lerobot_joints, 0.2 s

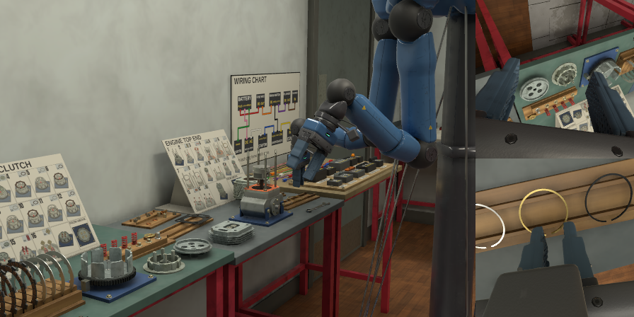R joints 32 -1 97 -6 -91 -4, 379 -432 860, 1 -14 -99, -48 -87 12, 20. L joints 31 -14 143 0 -98 -71, 363 388 1067, 44 27 -85, 52 70 49, 70. Torso joints 783. Base. Camera 350 1913 1349, 11 -98 -17, -99 -11 0
{"right_j1.pos": 32.1, "right_j2.pos": -1.2, "right_j3.pos": 97.5, "right_j4.pos": -6.3, "right_j5.pos": -91.5, "right_j6.pos": -4.1, "right_grip.pos": 21, "left_j1.pos": 31.3, "left_j2.pos": -14.5, "left_j3.pos": 143.5, "left_j4.pos": -0.2, "left_j5.pos": -97.7, "left_j6.pos": -71.2, "left_grip.pos": 75, "t1.pos": 782.8, "forward.pos": 0.0, "left.pos": 0.0, "turn_left.pos": 0.0}

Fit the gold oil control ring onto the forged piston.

{"right_j1.pos": 37.9, "right_j2.pos": 2.9, "right_j3.pos": 90.4, "right_j4.pos": -1.5, "right_j5.pos": -92.0, "right_j6.pos": -10.1, "right_grip.pos": 21, "left_j1.pos": 31.5, "left_j2.pos": -14.5, "left_j3.pos": 143.5, "left_j4.pos": -0.1, "left_j5.pos": -97.7, "left_j6.pos": -71.3, "left_grip.pos": 75, "t1.pos": 782.8, "forward.pos": 0.0, "left.pos": -0.1, "turn_left.pos": 0.0}
